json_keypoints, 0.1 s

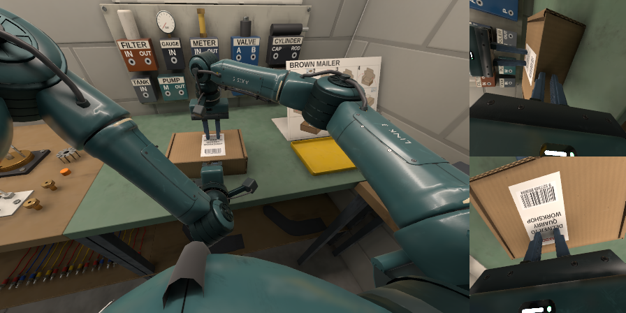R 561 -42 87, 2 -1 -100, 13 99 0, 24. L 432 -30 55, 93 -11 -35, -35 4 -94, 12. Base. Head -13 42. Camera 110 -18 395, 72 -16 -67, -22 -98 0
{"right": {"points": [559.1, -41.4, 207.2, 558.5, -63.8, 87.3, 564.4, -20.2, 87.2]}, "left": {"points": [320.9, -16.5, 97.2, 426.8, -29.6, 39.9, 438.0, -30.8, 69.7]}, "base": [0.0, 0.0, 0.000], "head": [-0.219, 0.740]}

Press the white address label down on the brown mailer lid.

{"right": {"points": [536.4, -37.3, 203.3, 534.0, -60.3, 83.5, 539.6, -16.6, 83.1]}, "left": {"points": [322.5, -16.6, 97.1, 428.3, -29.6, 39.8, 439.6, -30.7, 69.7]}}
